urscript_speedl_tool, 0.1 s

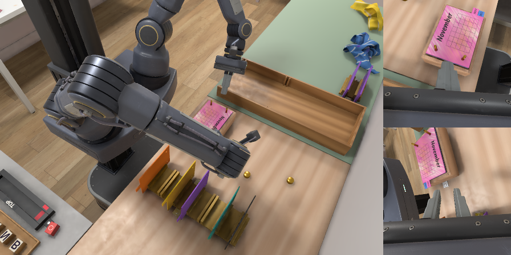R 75 705 462, -7 76 65, 57 57 -60, 22. L 124 739 727, -21 76 -61, -95 0 32, 0. Base. Camera 849, 0 80 60, 100 0 0

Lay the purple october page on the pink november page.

speedl(in_tool([-0.192, 0.051, -0.158, -0.76, 0.30, -0.93]), a=5) # right
rq_move(203) # right
speedl(in_tool([0.000, 0.000, 0.000, 0.00, 0.00, 0.00]), a=5) # left
rq_move(254) # left
set_base([0.000, 0.000, 0.00])
